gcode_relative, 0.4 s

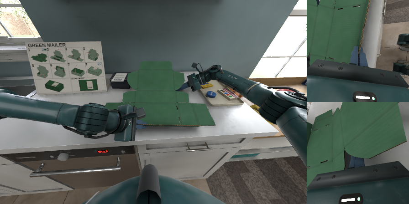R 638 -166 958, 12 83 -54, 99 -14 0, 0. L 376 32 955, 46 -50 -74, -84 4 -55, 3. Base. Head -2 40. Camera 113 -3 1296, 77 -2 -64, -3 -100 0

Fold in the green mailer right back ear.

T1 G91 G1 X-54.8 Y3.5 Z49.0 A0.9 B-0.2 C0.0 S0.5
T2 G91 G1 X0.0 Y0.0 Z0.0 A0.0 B0.0 C0.0 S0.0
